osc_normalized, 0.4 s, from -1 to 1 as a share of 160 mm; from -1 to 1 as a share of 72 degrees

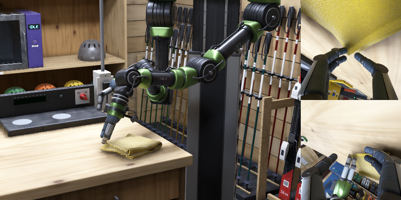R 527 -311 1006, 56 -25 -79, -54 62 -57, 66, tips 0 -42 145, 12 41 146, -12 41 146. L 641 -282 945, -9 -40 -91, 96 21 -19, 17, tips 0 17 145, 12 -17 146, -12 -17 147. Camera 2268 363 1561, -93 -27 -26, -28 96 0

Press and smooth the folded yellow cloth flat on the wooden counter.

[0.000, 0.000, 0.000, 0.000, 0.000, 0.000, -0.06, 0.000, 0.000, 0.000, 0.000, 0.000, 0.000, 0.000, 0.000, 0.000, -0.008, 0.006, 0.075, 0.000, 0.000, 0.000, 0.27, 0.000, 0.086, 0.001, 0.000, -0.076, 0.000, 0.000, -0.079, 0.000]
